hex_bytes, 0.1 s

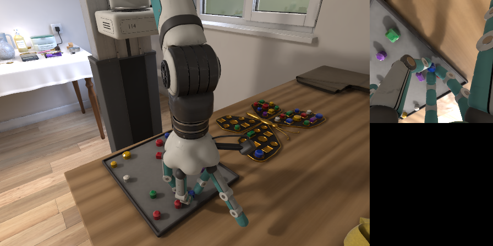R 6 352 313, 0 100 0, -86 0 -50, 12, tips 0 -14 147, 110 -36 132, 8 11 147, -9 12 147, -108 -35 133. Camera 385, -1 52 86, 100 2 0

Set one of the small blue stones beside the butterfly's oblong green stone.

7D27937B48017FF863F2A8008008008008008008008008008008008008107FC807
